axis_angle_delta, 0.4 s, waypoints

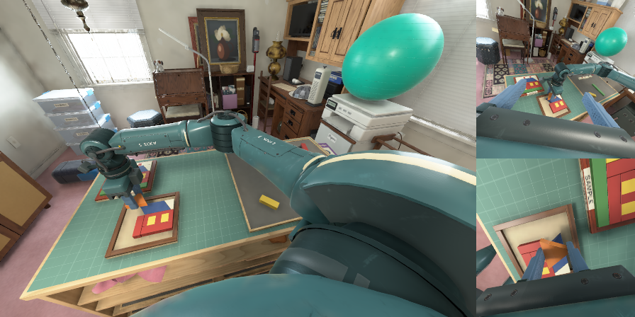R 542 -34 938, 2 1 -100, 86 -52 1, 42. L 466 192 1246, 42 -85 -33, -88 -46 8, 110. Base. Head -43 39. Camera 92 -58 1355, 57 -53 -63, -68 -73 0

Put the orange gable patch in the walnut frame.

right position: 0.8 2.5 -2.3; rotation: -0.17 0.46 0.87 2.3; gripper: 3.2
left position: 0.0 0.0 0.0; rotation: -0.55 -0.44 -0.71 0.1
base: 0.0 0.0 0.0
